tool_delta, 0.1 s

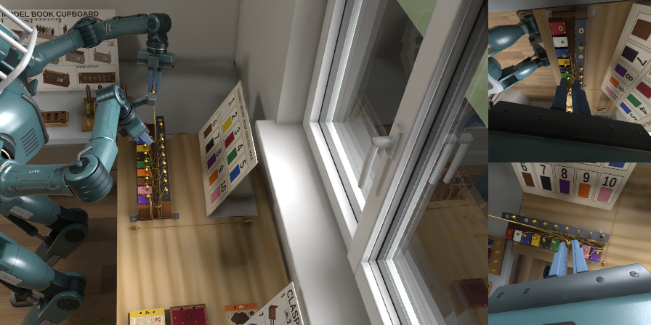R -194 1101 1214, 38 89 26, 56 1 -83, 10. L -199 1100 1455, -5 91 -40, 99 0 -14, 10. Base. Camera 1349, 6 69 72, 100 -8 0

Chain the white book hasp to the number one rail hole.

R500500500500500500490 L500500500500500500490 B500500500
